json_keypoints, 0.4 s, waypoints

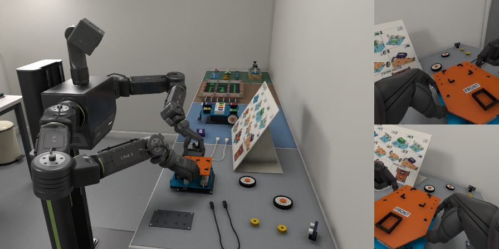R 493 -167 75, 4 44 -90, 100 0 5, 28, tips 12 11 105, 13 68 105, 5 37 62, -8 34 56, -18 33 50. L 494 -27 74, 5 -46 -89, -100 -1 -5, 29, tips 13 -11 105, 13 -67 105, 5 -36 62, -8 -34 56, -18 -32 50. Base. Camera 644 -1075 645, -15 91 -38, 99 16 -1
{"right": {"points": [488.3, -219.6, 182.2, 469.1, -166.7, 73.5, 517.4, -166.5, 75.8], "thumb": [12.4, 11.2, 104.7], "index": [12.6, 67.7, 105.3], "middle": [5.4, 36.6, 62.3], "ring": [-8.5, 33.7, 55.6], "little": [-17.8, 32.9, 50.0]}, "left": {"points": [488.1, 28.2, 180.0, 469.4, -27.5, 72.6, 517.9, -27.0, 74.9], "thumb": [12.8, -10.7, 105.2], "index": [13.0, -67.1, 104.8], "middle": [5.2, -36.4, 62.4], "ring": [-8.5, -33.9, 55.8], "little": [-18.2, -32.4, 50.0]}, "base": [0.0, 0.0, 0.000]}

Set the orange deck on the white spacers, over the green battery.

{"right": {"points": [487.5, -218.2, 176.1, 468.9, -165.4, 67.3, 516.6, -165.1, 69.7], "thumb": [14.4, 11.9, 104.7], "index": [13.4, 67.7, 104.9], "ring": [-8.5, 33.7, 55.9], "little": [-17.8, 33.0, 49.3]}, "left": {"points": [488.1, 27.2, 173.1, 469.8, -28.4, 65.8, 517.3, -28.0, 67.9], "thumb": [14.8, -11.4, 104.1], "index": [13.0, -67.1, 105.8], "middle": [5.2, -36.4, 62.7], "ring": [-8.5, -33.6, 55.5], "little": [-17.6, -32.8, 49.6]}}
